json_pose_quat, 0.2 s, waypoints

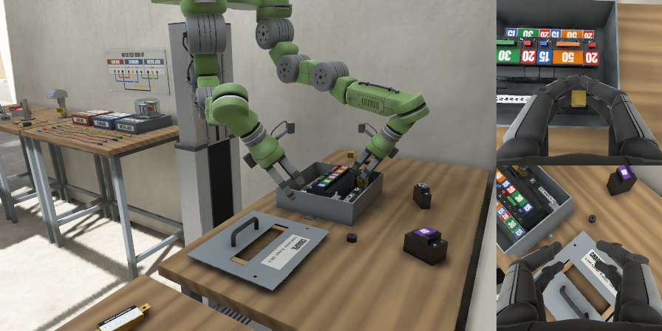R 454 -336 152, 38 42 -82, 75 -67 0, 51, tips 19 -34 147, 18 34 147, -18 34 147, -18 -34 147. L 502 18 82, -53 0 -85, 0 100 0, 0, tips 18 6 147, 18 -6 147, -18 -19 146, -18 19 147. Base. Camera 853 -1061 485, -56 76 -32, 81 58 -4
{"right": {"position": [0.454, -0.336, 0.152], "rotation": [0.121, -0.872, -0.391, -0.271], "gripper": 0.051, "thumb": [0.019, -0.034, 0.147], "index": [0.018, 0.034, 0.147], "middle": [-0.018, 0.034, 0.147], "ring": [-0.018, -0.034, 0.147]}, "left": {"position": [0.502, 0.018, 0.082], "rotation": [0.275, 0.001, -0.961, 0.002], "gripper": 0.000, "thumb": [0.018, 0.006, 0.147], "index": [0.018, -0.006, 0.147], "middle": [-0.018, -0.019, 0.146], "ring": [-0.018, 0.019, 0.147]}, "base": [0.000, 0.000, 0.000]}

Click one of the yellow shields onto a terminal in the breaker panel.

{"right": {"rotation": [0.120, -0.871, -0.391, -0.271]}, "left": {"position": [0.502, 0.018, 0.073], "thumb": [0.018, 0.003, 0.145], "index": [0.018, -0.001, 0.144], "middle": [-0.018, -0.015, 0.145], "ring": [-0.018, 0.014, 0.145]}}
